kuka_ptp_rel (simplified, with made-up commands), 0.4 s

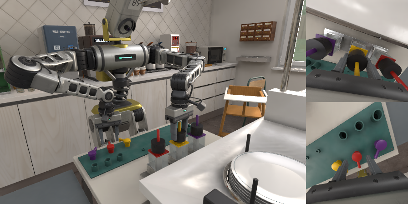R joints 90 50 -127 139 -120 67 -70, 244 -178 871, 0 0 -100, -24 -97 0, 54. L joints 83 11 -93 73 85 -84 69, 492 12 933, 0 0 -100, 11 -99 0, 51. Torso joints 460. Base. Camera 977 -457 1279, -78 56 -30, 59 81 -2

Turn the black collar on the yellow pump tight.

R: PTP_REL {A1 0.19, A2 0.08, A3 0.08, A4 0.16, A5 0.21, A6 0.11, A7 -0.03}
L: PTP_REL {A1 0.82, A2 -0.10, A3 -1.07, A4 -0.12, A5 1.17, A6 0.61, A7 -45.53}
L: GRIP(47.6)
SET_torso({t1 -1.2})
